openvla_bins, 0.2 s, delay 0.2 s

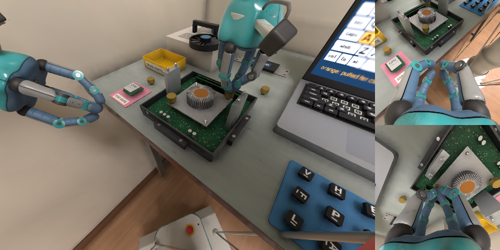R 86 -79 265, 0 64 77, -69 -56 47, 0, tips 0 -5 124, 8 0 124, 0 6 124, -8 0 124. L -160 -30 233, 81 31 49, 47 15 -87, 14, tips 0 14 123, 13 0 123, 0 -14 123, -14 0 123. Base. Head -21 50. Camera 1066, 0 -64 -77

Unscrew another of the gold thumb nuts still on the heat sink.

128 128 128 128 186 196 0 128 128 128 129 128 128 128 128 128 128 128 128 128 128 128 128 128 128 29 128 128 128 128 128 128 128 128 128 128 128 128 128 128 128 128 128
